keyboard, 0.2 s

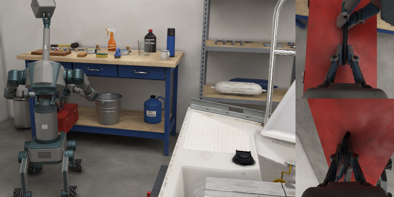R -792 999 3080, -38 92 6, 92 38 -11, 11. L -802 1000 3006, 14 78 61, 99 -8 -13, 11. Base. Camera 1209, 0 29 96, 100 -1 0

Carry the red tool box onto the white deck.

R> x11 L> x11 B -59 6 0.0
